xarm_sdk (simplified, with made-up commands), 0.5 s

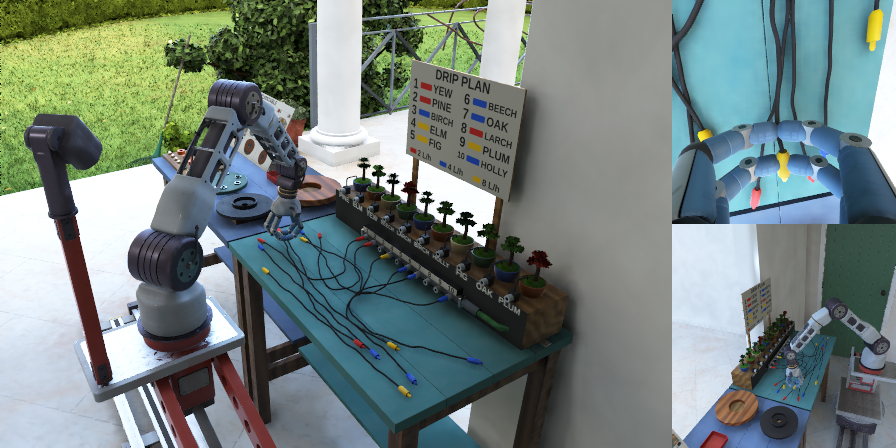R 593 -465 39, 1 17 -99, 7 98 17, 0, tips 18 -12 130, 18 2 130, -18 10 131, -18 -12 131. Base. Camera -831 299 915, 73 -50 -46, -56 -83 0
arm.set_servo_cartesian([593.3, -465.0, 38.8, 170.3, 0.0, 176.0])
arm.set_gripper_position(0)
arm.move_thumb(17.8, -11.8, 130.4)
arm.move_index(18.4, 1.9, 130.2)
arm.move_middle(-18.4, 10.1, 130.9)
arm.move_ring(-18.4, -11.5, 131.4)
base.move(0.0, 0.0, 0.0)

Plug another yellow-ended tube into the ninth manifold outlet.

arm.set_servo_cartesian([573.5, -493.5, 58.2, 177.0, 0.2, 155.7])
arm.move_thumb(18.0, 4.1, 119.3)
arm.move_index(18.4, -20.9, 111.9)
arm.move_middle(-18.4, -14.2, 113.0)
arm.move_ring(-18.4, 14.5, 113.0)
